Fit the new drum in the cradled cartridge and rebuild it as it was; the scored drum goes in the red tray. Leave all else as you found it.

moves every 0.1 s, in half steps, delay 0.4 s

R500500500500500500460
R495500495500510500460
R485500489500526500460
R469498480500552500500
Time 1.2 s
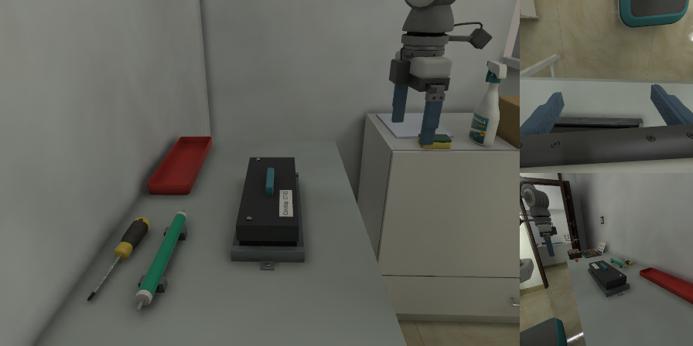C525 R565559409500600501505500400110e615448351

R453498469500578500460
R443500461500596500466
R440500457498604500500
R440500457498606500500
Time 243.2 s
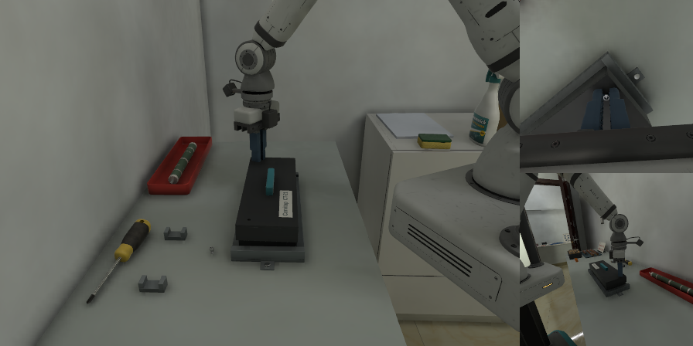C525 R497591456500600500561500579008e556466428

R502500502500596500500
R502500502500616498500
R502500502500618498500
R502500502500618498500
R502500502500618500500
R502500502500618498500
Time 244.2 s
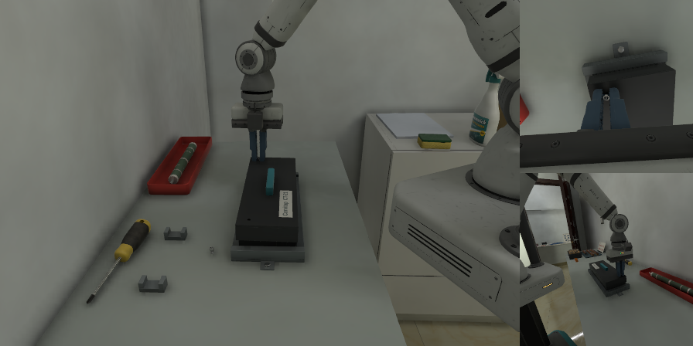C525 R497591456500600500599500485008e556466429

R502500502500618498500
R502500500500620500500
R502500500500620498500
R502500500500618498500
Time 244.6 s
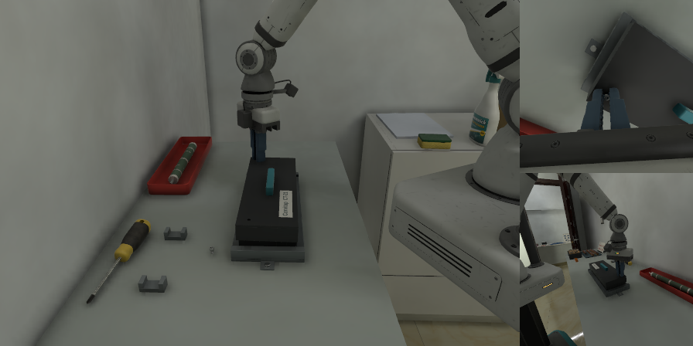C525 R497591456500600500544500410008e556466429

R502500500500618498500
R502500500500618500500
R502500500500618500500
R502500500500618498500
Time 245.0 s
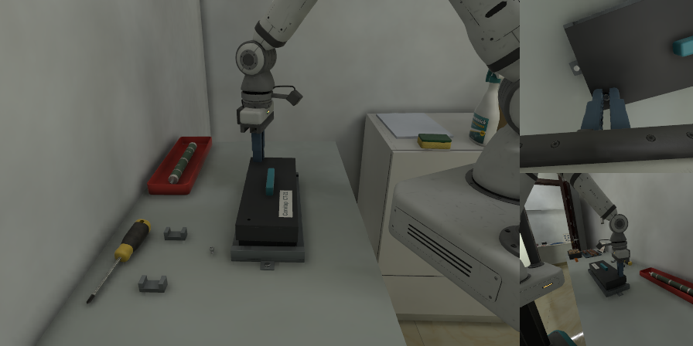C525 R497591456500600500461500408008e556466428

R502500500500620498500
R502500500500620498500
R502500500500618498500
R502500500500618498500
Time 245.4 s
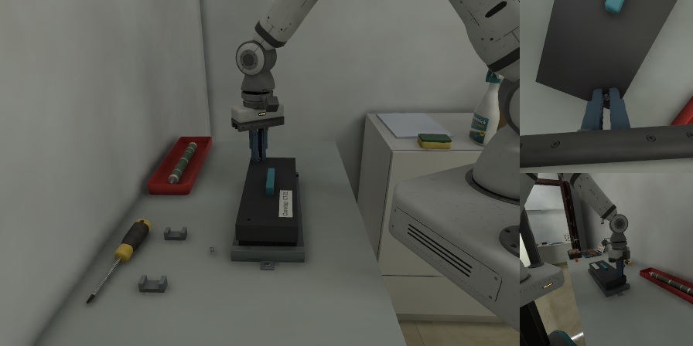C525 R497591456499600500405500468008e556466428

R502500500500618498500
R502500500500620500500
R500500500500618500500
R500500500500604498500
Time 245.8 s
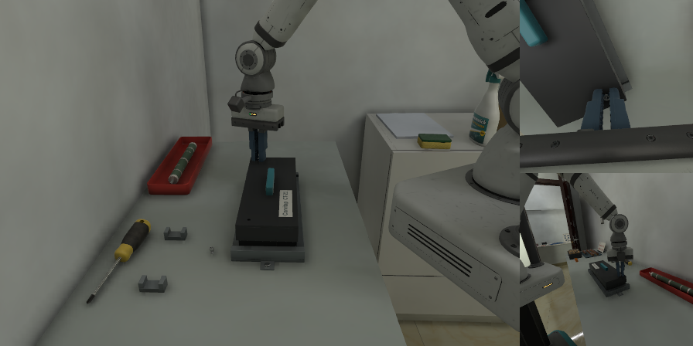C525 R497591456500600500414500550008e556466428

R500500500500586498510
R500500500500552500509
hold
hold
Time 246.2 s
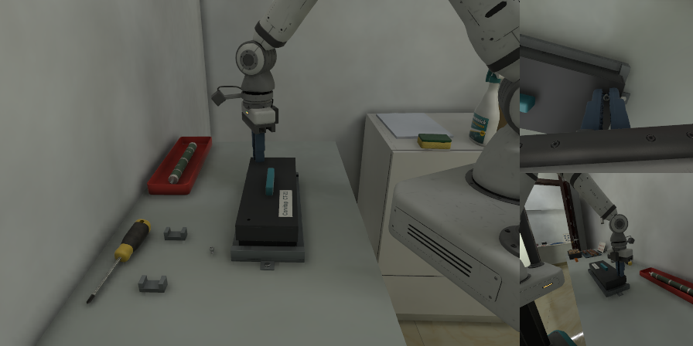C525 R497591456500600500471500596008e556466428

hold
hold
hold
hold
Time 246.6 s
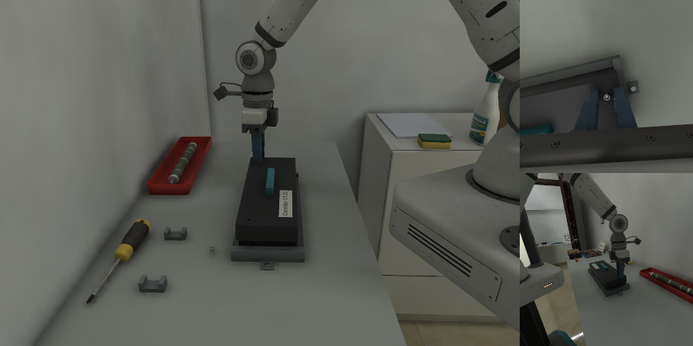C525 R497591456500600500521500598017e556466428

R502500500500454500500
R502498500500406500500
R500498500500384500500
R500498500500382500500
R500500500500380500500
R500500500498380500500
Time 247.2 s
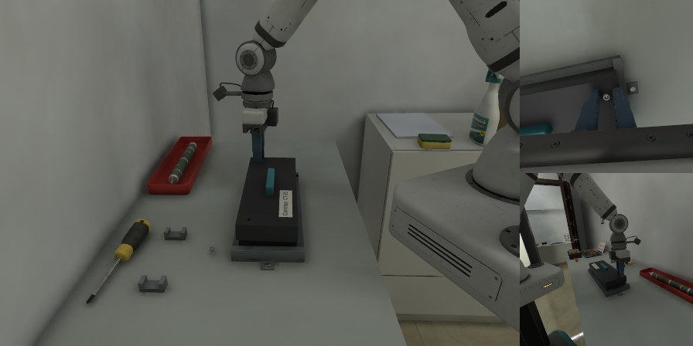C525 R497591456500600500510500600017e556466428

R500500500498382500500
R500500500500382500500
R500498500500382502500
R500498500500382502500
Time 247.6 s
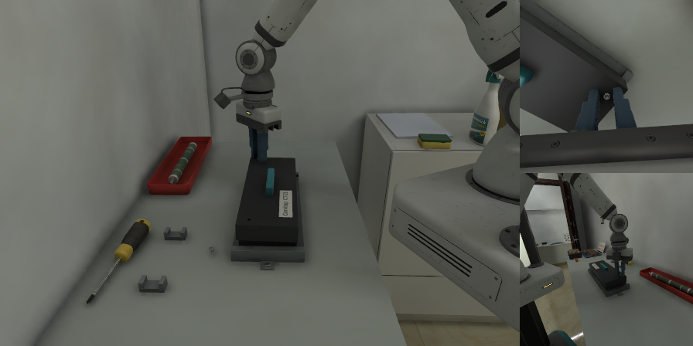C525 R497591456500600500440500580017e557466428

R500500502500382500500
R500500500500380500500
R500500500500380500500
R502500500500382500500
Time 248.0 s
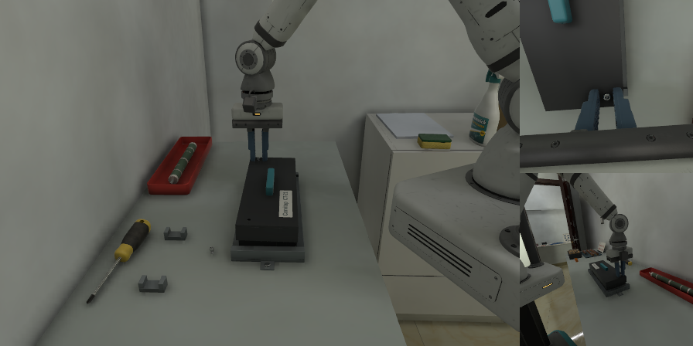C525 R497591456500600500400500497017e556466428

R502500500500382500500
R500500500500382500500
R500498500500382502500
R500500500500382502500
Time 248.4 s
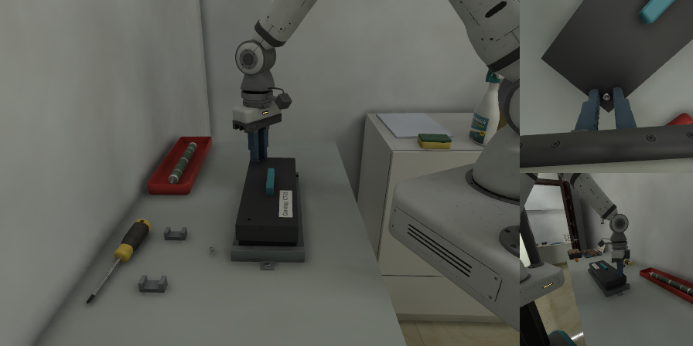C525 R497591456500600500436500423017e556466429

R500500500500380500500
R500500500500380500500
R500500500500382500500
R500498500500382500500
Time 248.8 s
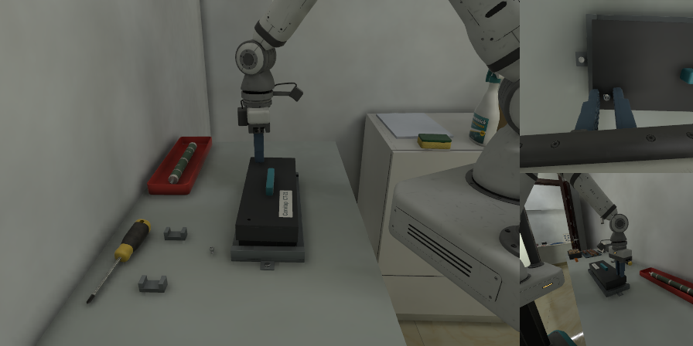C525 R497591456500600500516500401017e557466428

R500500500500382500500
R500500498500382502500
R500500500498382502500
R500498500500382500500
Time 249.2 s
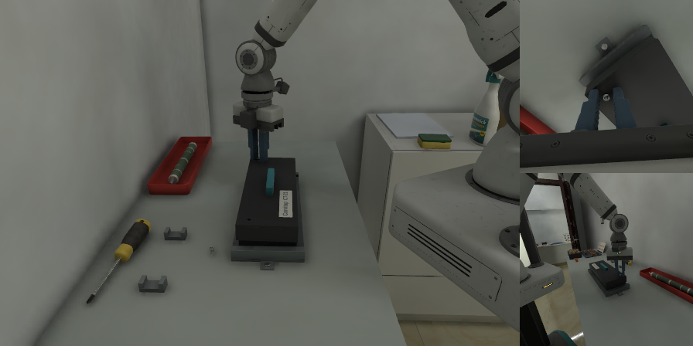C525 R497591456500600500585500447017e556466429

R500500500500394500500
R500500500500414500483
R500500500500450500500
R500500500500480500500
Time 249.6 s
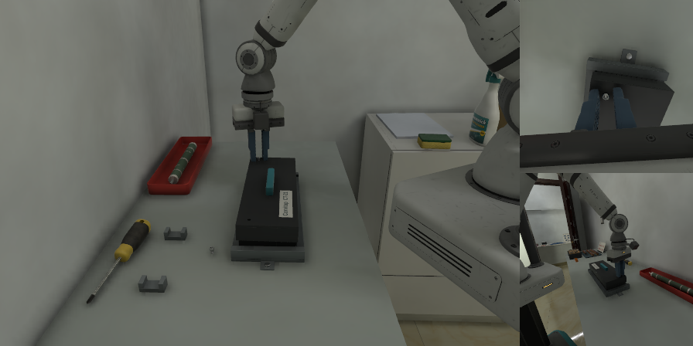C525 R497591456500600500596500529017e557466428

hold
hold
hold
R502498500500508500500
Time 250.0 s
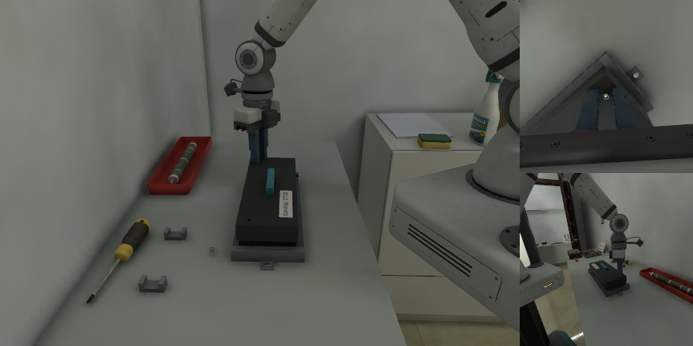C525 R497591456500600500562500578014e556466429

R502498500500548500500
R502500500500592500500
R502500500500614500500
R502500500500618500500
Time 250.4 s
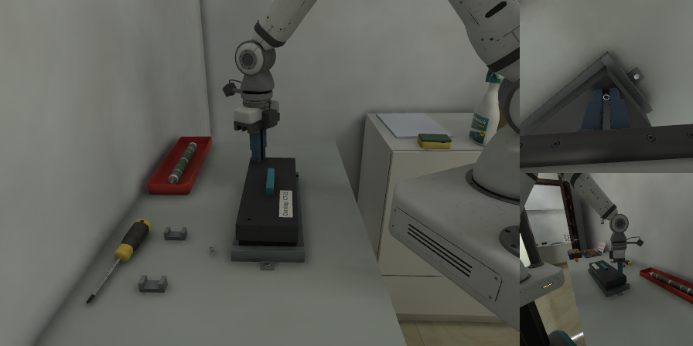C525 R497591456500600500561500579008e556466428

R502500500500620498500
R502500500500618498500
R502500500500618498500
R502500500500618498500
